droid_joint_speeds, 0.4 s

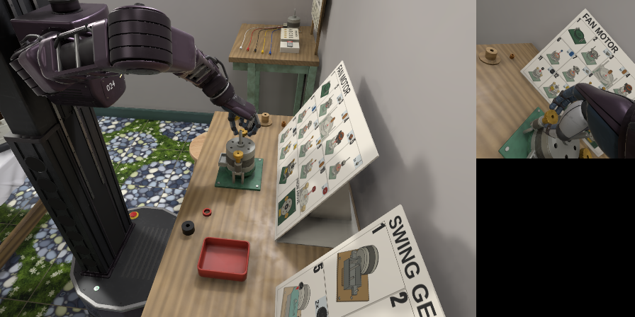R joints 114 26 -127 122 53 -59 103, 473 -30 112, 0 -1 -100, 99 14 0, 24, tips 12 21 105, 20 58 105, 5 57 105, -8 36 47, -18 35 43. Torso joints 636. Base. Camera 542 -719 578, -9 77 -63, 99 12 0

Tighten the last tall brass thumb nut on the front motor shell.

[0.04, 0.26, -0.16, -0.26, 0.65, 1.15, -2.07, 0.64, 0.000, -0.002, -0.003, 0.000, 0.000, 0.000, 0.000, 0.000, 0.000, 0.000, -0.004, 0.012, -0.001, -0.003, 0.005, 0.001, 0.000, 0.000, 0.000]
